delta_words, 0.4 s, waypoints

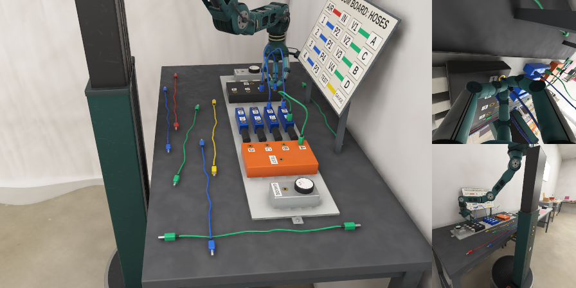R 210 580 1300, -6 79 -61, -15 -61 -78, 2, tips 0 -2 146, 12 7 151, -11 6 152. Base. Camera 647, 0 54 84, 100 0 0

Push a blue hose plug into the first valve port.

R down 15 near 3 tipaway 0 open 20t500513490i468481474m533481472 B500500500
